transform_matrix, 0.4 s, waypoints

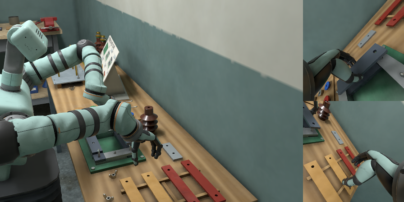R 451 -373 950, 0 1 -100, 97 26 0, 54, tips 12 6 105, 18 72 105, 4 72 106. L 482 -59 879, 1 -1 -100, -100 1 -1, 34, tips 13 -15 104, 18 -61 105, 4 -62 105. Base. Camera 169 -1143 1493, 34 85 -40, 93 -37 -2
right matrix: -0.260 0.965 -0.001 0.451 0.965 0.260 0.007 -0.373 0.007 0.001 -1.000 0.950; gripper: 0.054; thumb: 0.012 0.006 0.105; index: 0.018 0.072 0.105; middle: 0.004 0.072 0.106
left matrix: -0.007 -1.000 0.011 0.482 -1.000 0.007 -0.011 -0.059 0.011 -0.011 -1.000 0.879; gripper: 0.034; thumb: 0.013 -0.015 0.104; index: 0.018 -0.061 0.105; middle: 0.004 -0.062 0.105
base: 0.000 0.000 0.000

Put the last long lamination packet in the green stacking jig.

right matrix: -0.260 0.965 0.000 0.451 0.965 0.260 0.006 -0.372 0.006 0.001 -1.000 0.951; thumb: 0.013 0.005 0.105; middle: 0.004 0.073 0.106
left matrix: -0.008 -1.000 0.017 0.481 -1.000 0.008 -0.005 -0.060 0.005 -0.017 -1.000 0.869; gripper: 0.019; thumb: 0.015 -0.042 0.096; index: 0.017 -0.044 0.100; middle: 0.004 -0.052 0.102
